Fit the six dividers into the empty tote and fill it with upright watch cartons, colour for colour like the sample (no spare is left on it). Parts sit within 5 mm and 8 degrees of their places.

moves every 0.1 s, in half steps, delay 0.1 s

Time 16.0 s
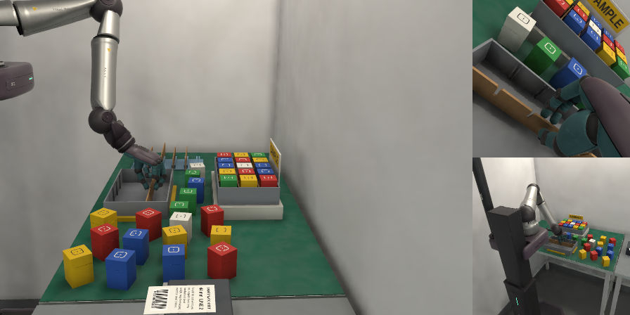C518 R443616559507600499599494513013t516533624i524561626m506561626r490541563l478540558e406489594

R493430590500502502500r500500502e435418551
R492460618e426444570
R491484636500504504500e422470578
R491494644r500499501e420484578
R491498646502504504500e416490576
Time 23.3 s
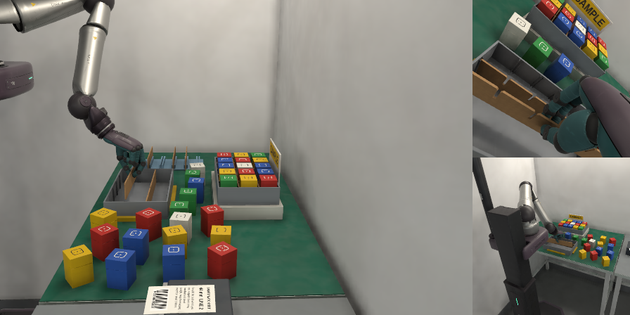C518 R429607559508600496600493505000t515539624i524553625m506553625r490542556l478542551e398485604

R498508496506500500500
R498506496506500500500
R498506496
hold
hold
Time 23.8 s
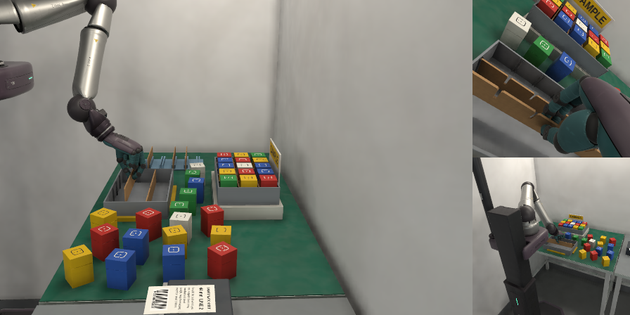C518 R429609558507600500600493505000t514539624i524553625m506553625r490542556l478542551e400487602

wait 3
R498500498
hold
R498500500
R498500500
hold
hold
R498506500498500500500t502515494i498492497m500492496l500500501
R500510500496500502500t503525489i497487495m499488494r500500501
R498518500t504527487i496486494m499487493r500501500
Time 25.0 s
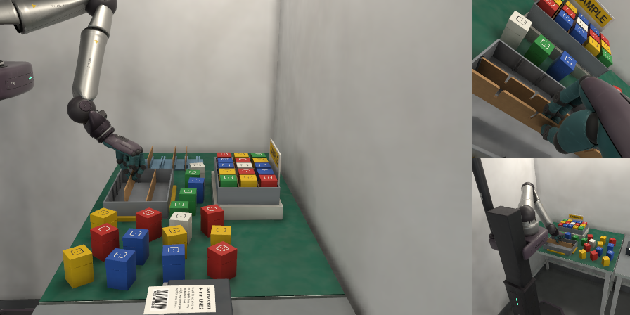C518 R429610558507600500600493505000t514540624i524552625m506553625r490542556l478542551e401487602

R498520500t504527487m499487493e500522506
R498524498t505528487l501500499e502528506
R498524498t505527487i498486493m502487492e502528506
R498524494m504487492e504528502
R498526494500500500500
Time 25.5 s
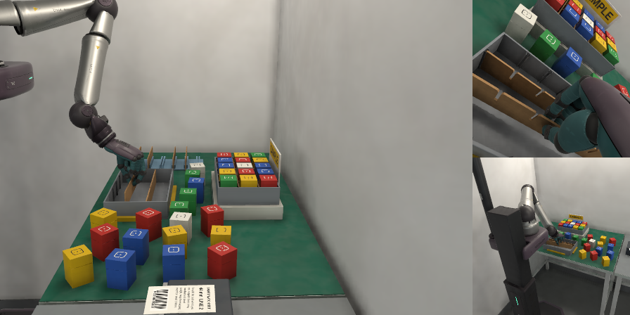C518 R429614559506600498600494506000t513540623i520552625m501552624r490543556l478542551e401492603

R498524494
R498524496t504521491i500488495m504488494
R498516496t501507498i500496499m501497499
Rt500499500i499501500m497501500
Rt499497500i499503500m494502500
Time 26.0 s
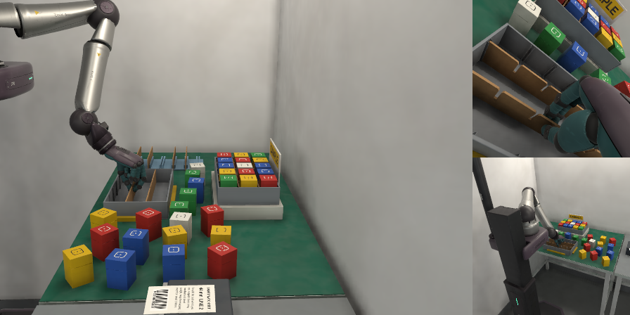C518 R430619558506600498600494506000t513539624i521552625m505553625r490543556l479542551e402497603

Rt500496500i499504500m497504500
hold
Rt501498500i501503500m501503500r500499502l500499501
Rt501498500i502503500m502502500r500498504l500499503
R498494498t502499500i503503500m503502500r500497504l500498506
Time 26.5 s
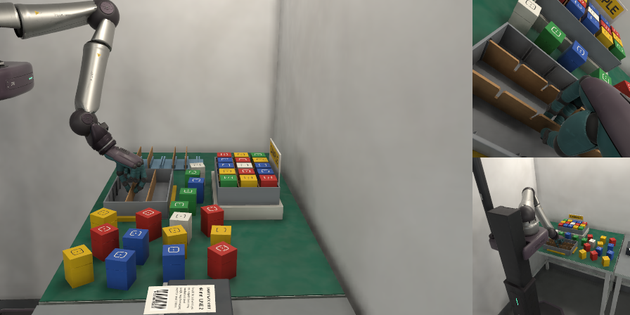C518 R429619558506600498600494505008t513535624i520557625m501557625r490542557l478541551e402497603

R498472498m503502500r500499505l500500504
R498446502i502501500r500499504l500500502
R499420524m502501500r500500504l500500502e469414514
R497412554i501501500e446396529
R497430590502498502500t500499501r500500502e428404546
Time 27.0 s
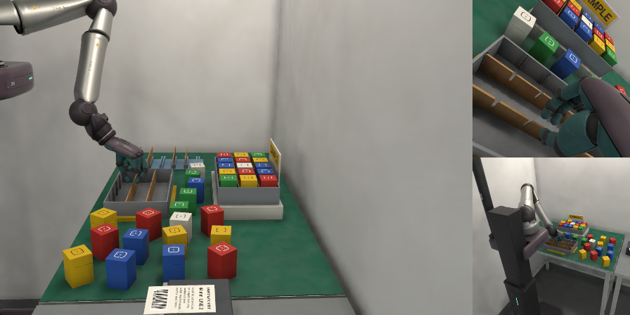C518 R430610560507600498600494505011t515534624i524560625m505560625r490540564l478540557e400490603

R496460618l501500502
R495482636502498504500
R495494644
R495498644500500504500m501501501l500499501e407476561
R495498644500500504500e405486559
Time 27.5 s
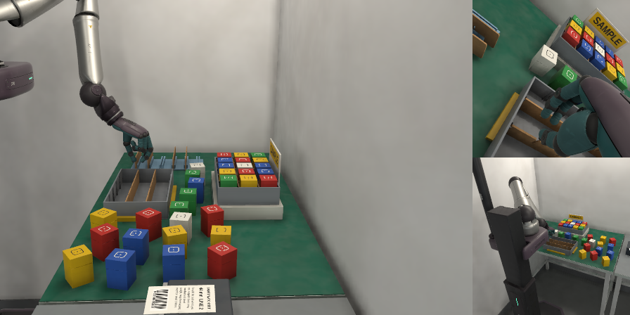C518 R429604586505600499600495506012t514533625i524560625m506560625r490540566l479540559e384475614

R495498644e405494555
R495498644502498504500e409502549
R495498644e409510547
R497498644
R495504644502500502500
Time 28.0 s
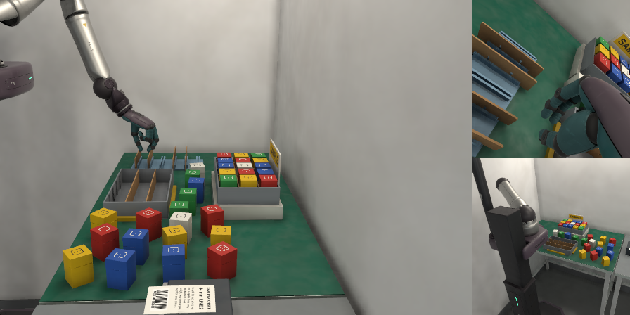C518 R429604616502600499600498507013t514533625i524560625m507561626r490540566l479539560e365474625

R495512636502500502500
R494528610
R496538576500498502500
R496534540
hold
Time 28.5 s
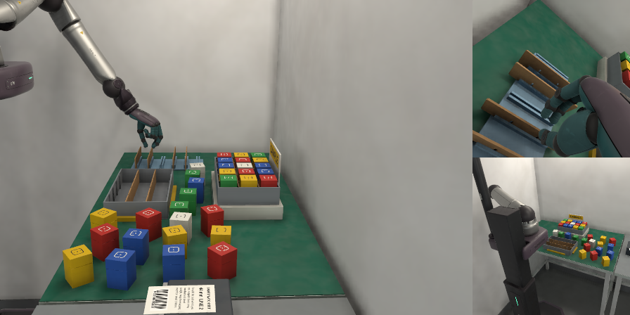C518 R428608639500600500600500507013t514533625i524561625m507561626r490540566l479539560e351483633

R498506504
hold
hold
hold
R500514496
R500530496502502500500
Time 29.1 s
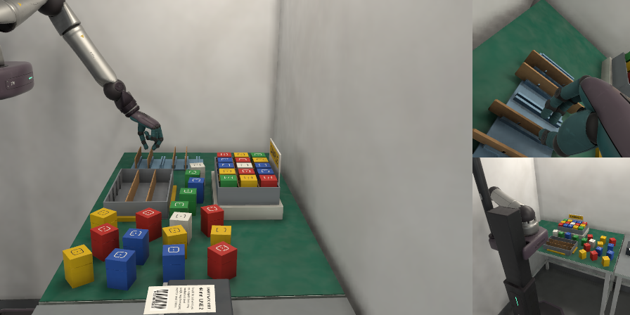C518 R428610641500600500600500508013t514533625i524560625m507561626r490540566l479539560e350486634

R500542496
R500542498
R500530498500500500500
R498516498
hold
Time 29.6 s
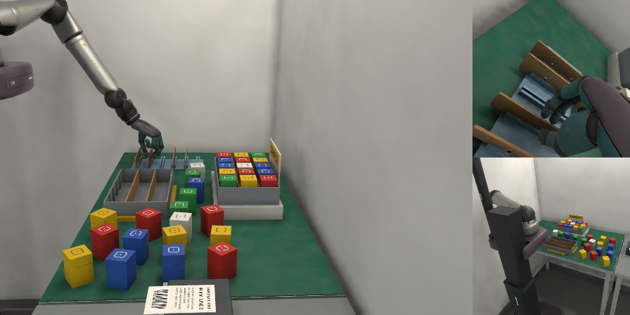C518 R428618640500600500600500507013t514533625i524561625m507561626r490540566l479539560e351492635

Rt501506500i500496501m500494500
hold
Rt500506500i500495500m500494500
Rt500506499i500493499m500494499
R498494498t500504499i499497499m500498499
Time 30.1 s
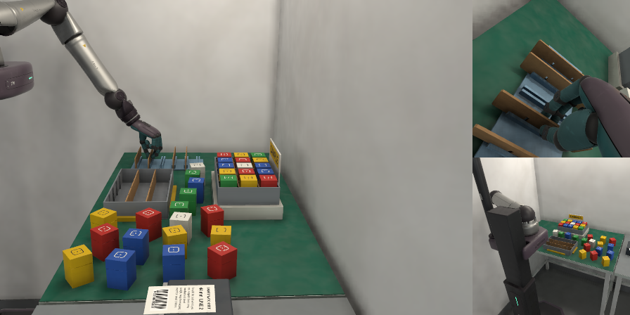C518 R428618640500600500600500507002t515539625i524556626m507555626r490540566l479539560e351493635

R498474498t501508497i499496498m499496497r500500498l500501498
R498448496t501511496i499496498m499496497r500500497l501500497
R501420486500504500500l501501497
R502408470500508500500i499495499m500495498r500500497l501501497
R503424444498520500500r500500497
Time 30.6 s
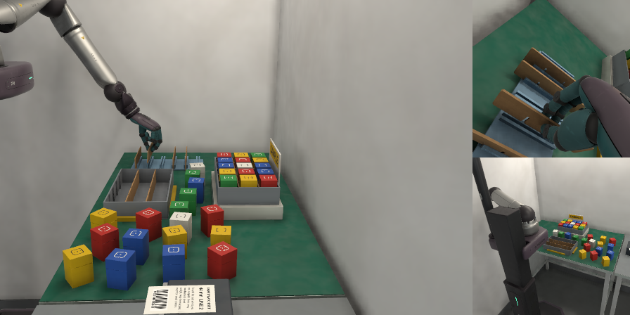C518 R428610640500600500600500506000t515540624i524554625m506554625r490540563l479540557e351487634

R506452420498532500500r500500497l500500498
R507478404498542500500r500500497l500500498
R507492396496546500500
R507496394496548500500r500501497l500501498
R509498394496548500500
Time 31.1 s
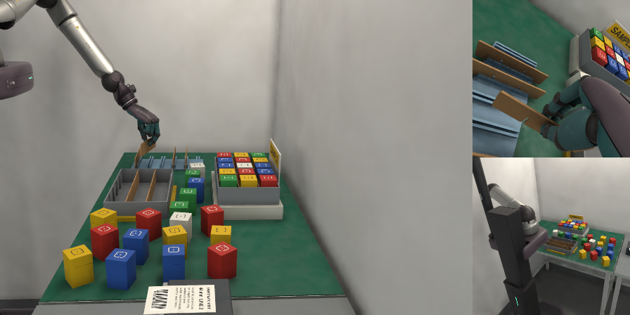C518 R430602623500600499598500481000t515540624i524554626m507554625r491540559l479540554e348480633

R509498396496548500500
R509498394496548500500r499501499l500501498
R509498394496546500500
R507498394496546500500
R507500394496546500500r500502499
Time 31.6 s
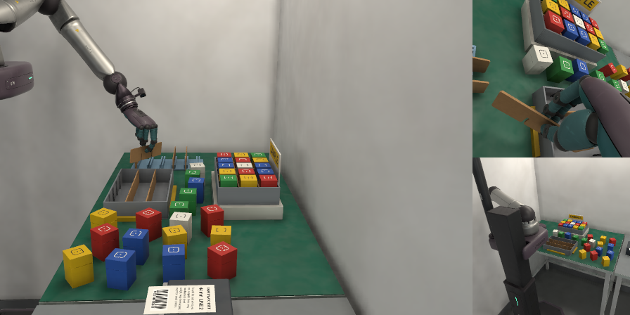C518 R432602601499600496586499450000t515540624i524554626m507554625r490541556l478542551e349486634

R507498394496548500500
R507498394496548500500
R509498394496548500500
R509498394496546500500
R509500394496546500500
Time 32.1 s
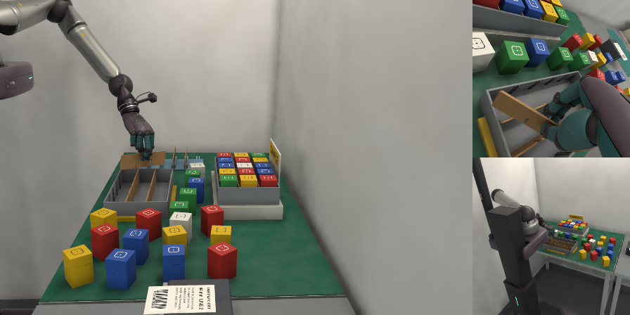C518 R434602580497600494565498424000t515540624i524554626m507554625r490543556l478542551e356491634

R507498396498546500500
R507500394496548500500
R507498394496548500500
R507500394496548500500
R507498394496546500500
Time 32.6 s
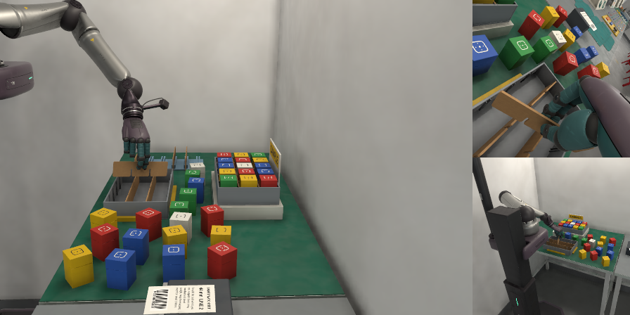C518 R436602558495600493536496407000t515540624i524554626m507554625r490543556l478542551e368498630

R507500396496544500500
R507506408498538500500
R506510422498528500500
R503508450
R499504472
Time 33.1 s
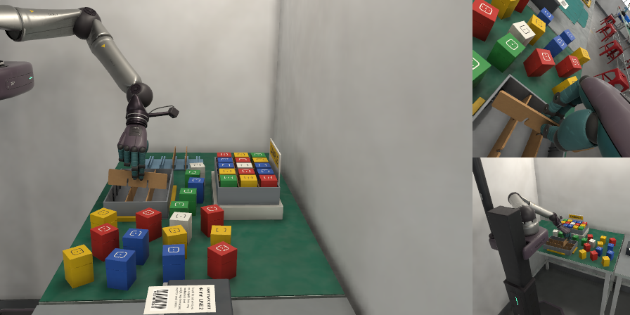C518 R438603540493600493509494401000t515540624i524554626m507554625r490543556l478542551e382503623

R499500490500502498500
R498500496
hold
hold
R498504500498502496500
R498508502498502494500
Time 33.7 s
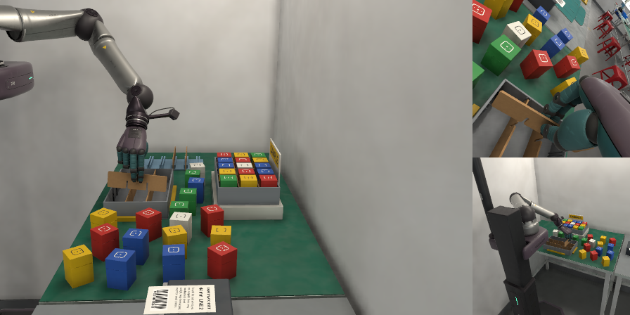C518 R438603538494600493507494400000t515540624i524554626m507554625r490543556l478542551e384504621

R498506502498502494500
Ri498495498
R498500498
hold
hold
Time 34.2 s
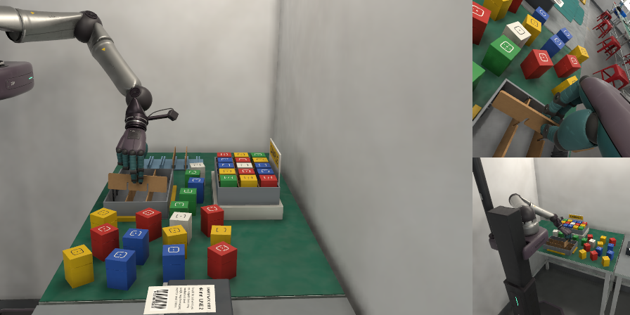C518 R438604538497600492506492400000t515540624i523554626m507554625r490543556l478542551e383506622

R498504498
R498510498500498500500
R498516498
R498516496
R502512498
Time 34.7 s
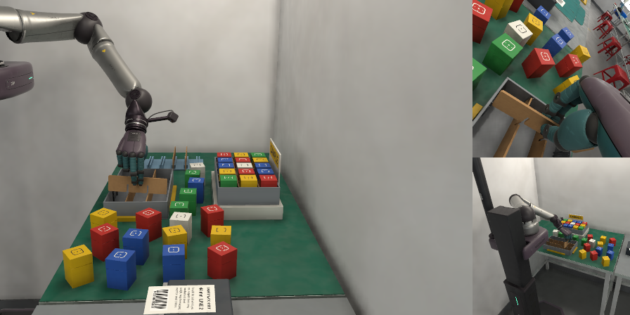C518 R438606538497600492507492401000t515540624i523554626m507554625r490543556l478542551e383507622

R504506498500500498500
R502504498500500496500
R498504498500500492500
R496506498501500490500
R494506498503500490500
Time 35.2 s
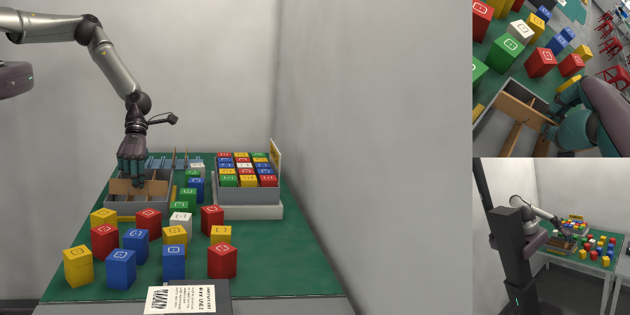C518 R438608538499600492507492401000t515540624i523554625m507554625r490543556l478542551e383509622

R494506498500500492500
R496506498
R496506500500500496500
hold
hold
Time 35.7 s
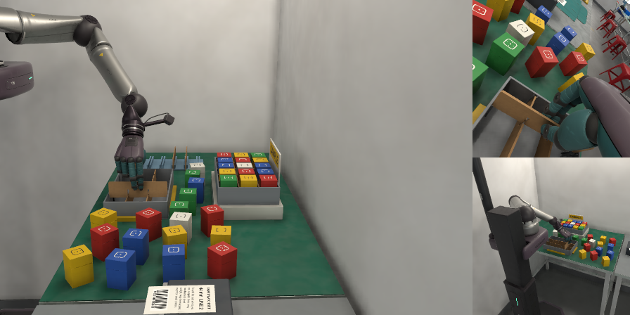C518 R438609538504600492506492401000t515540624i523554625m507554625r490543556l478542551e382509622

hold
R498506498500500502500t502512496i499493497m499494498r500500501l500500501
R498514498t503522491i498489495m499490495
R498528496502500502500t504529486i497485493m498486493
R498540498t504530485
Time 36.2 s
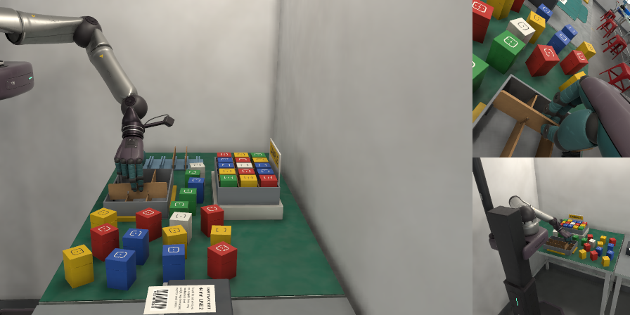C518 R438611538503600492506492401000t515540624i523553625m507553625r490543557l478542551e382510622

R498544498r500500499
R498540498t504523490i498489495m504490494
R498528498t501508497i499496498m503496498r500500499
Rt500499500i500501500m500501500r500500501
Rt499497500i499503500m498503500r500500501
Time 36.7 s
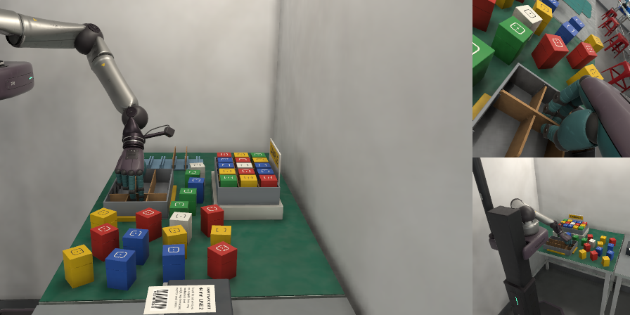C518 R438619538503600493506493400000t515540624i524553625m504554625r490543556l478542551e384516621

Rt499495500i500505500m499505500
Rt500494500i500506500m500506500r500500503l501498503
Ri500504500m502504500r500498506l500499503
Rt501498500m503502500l500498505
R498494498r499500503l500500503
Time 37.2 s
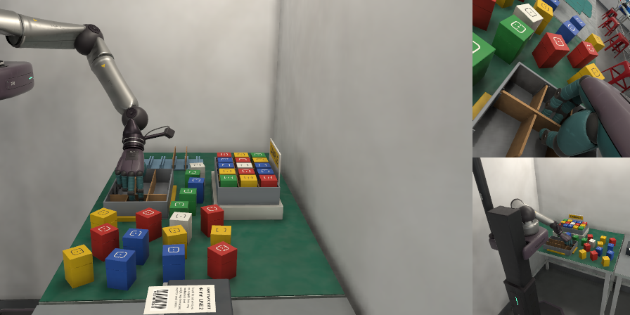C518 R438619538503600493506493400012t514533624i524560625m504560625r490542561l478541554e384516621

R498474498m502500500r500500502l500500503
R498450502500498500500r500500502
R499426516500486500500
R502416534500472502500r500500502l501500501
R505430562500460502500r500499501
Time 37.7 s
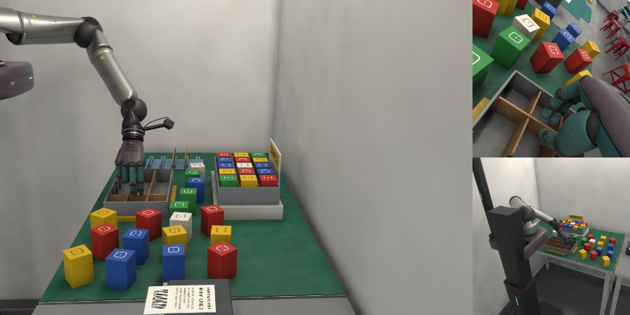C518 R438611539503600493510493401012t515533624i523560625m506560625r490541565l478540558e383510622

R510456589500454502500r500499501l501499501e438448537
R511480605500454502500e434468537
R510492613502454502500e438478531
R512496615502452502500
R512498615502452502500
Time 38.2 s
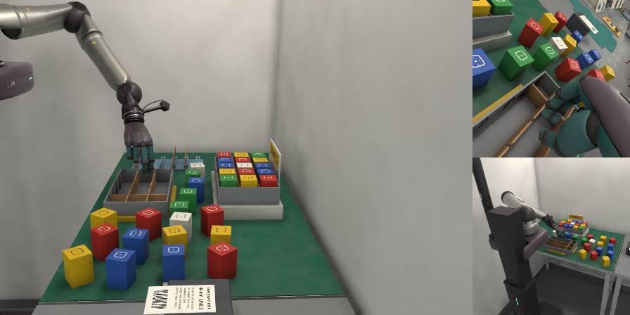C518 R440603559503600494541494409012t515533624i523560625m506560625r490540566l479539559e372499628

R512498615502452502500
R512498615502452502500
R510500615502452502500
R512500615502452502500
R512498615502452502500
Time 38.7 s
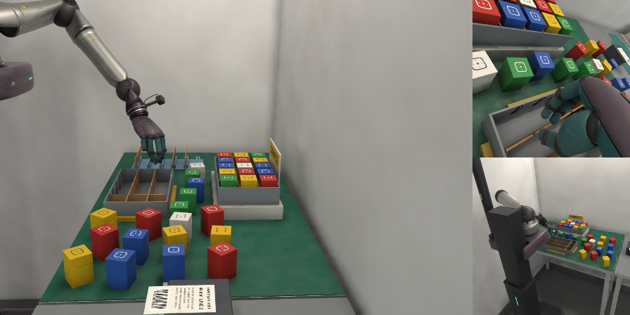C518 R443603583503600496570495428012t515533624i523560625m506560625r490540566l479539559e362495632

R512498615502454502500
R512498615502454502500
R512498615502452502500
R512498615502452502500
R512498615502452502500
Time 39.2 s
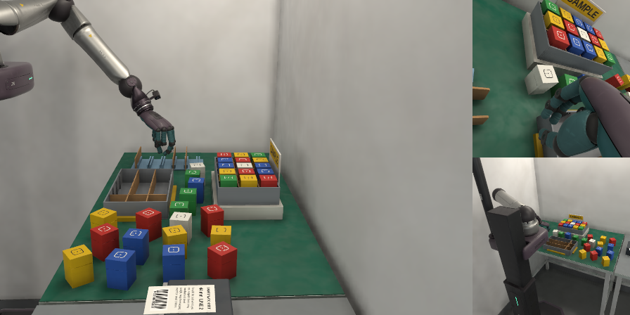C518 R446603607502600498590497456012t515533624i523560625m506560625r490540566l479539559e358491633

R512498615502452502500
R512500615502452502500
R512506613502452502500
R511514609502454502500
R508526588502460502500
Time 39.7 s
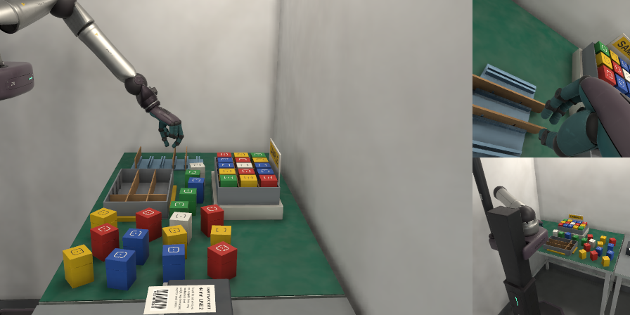C518 R449604631500600499599499488012t515533624i523560625m506560625r490540566l479539559e360487631

R505536562502466500500
R502530532502478500500
hold
hold
R498500500
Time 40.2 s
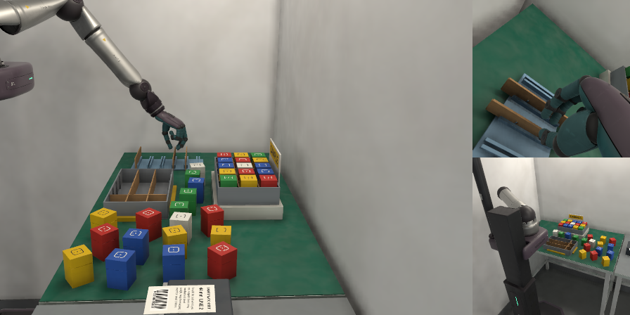C518 R450610641500600499600500507012t515533624i523560625m506560625r490540566l479539559e367490630

hold
hold
R500516500
R500532502
R500544502
R498546500
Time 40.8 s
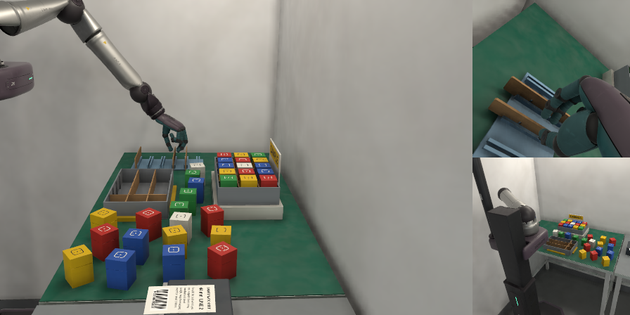C518 R450613642500600500600500507012t515533624i523560625m506560625r490540566l479539559e367492630

R498532498
hold
R498504498
Rt500505500i500496500m500495500
hold
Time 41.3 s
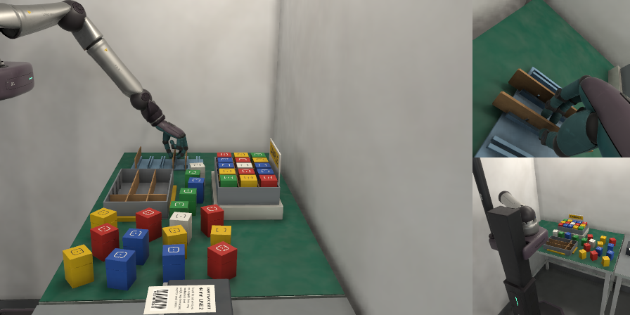C518 R450618642500600500600500507012t515533624i523560625m506560625r490540566l479539559e368498630

Rt500505500i500496500m500495500
Rt500504500i500496500m500494500
Rt500504500i500496500
Rt500499500i500496500m500499499
Rt500504499i500500499m500498499
